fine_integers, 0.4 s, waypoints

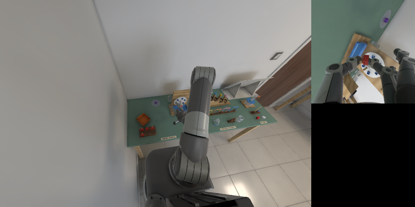R 549 -163 120, 79 -2 -61, 55 44 71, 3, tips 0 -16 175, 30 95 176, 0 10 176, -30 95 176. Base. Camera 15 145 997, 61 -9 -79, -14 -99 0
54905,-16297,11994,12233,19352,5855,300,0,-1627,17456,3034,9470,17605,0,1003,17617,-3034,9501,17640,0,0,0

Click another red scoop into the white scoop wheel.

55030,-21600,10543,14676,15880,10824,0,0,790,16284,3034,9447,17615,0,-2223,15807,-3034,9474,17652,16,0,4
